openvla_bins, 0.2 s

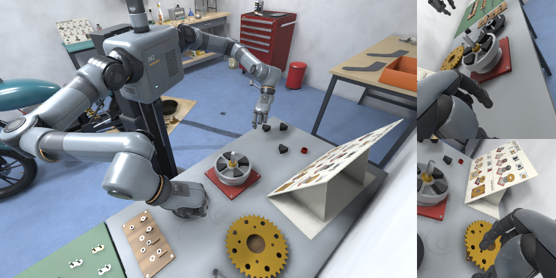R -43 188 518, 7 75 66, 98 -19 11, 20, tips 17 21 124, 26 72 125, 6 44 75, -13 40 66. L 240 -77 922, 11 77 62, 43 -60 67, 28, tips 17 -16 124, 26 -77 125, 6 -44 75, -13 -40 66. Base. Camera 668, -6 -75 -66

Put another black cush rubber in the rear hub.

128 128 128 128 128 128 54 128 128 128 128 128 128 128 128 128 128 128 128 151 116 154 131 144 152 75 128 128 128 128 128 128 128 128 128 128 128 128 128 128 128
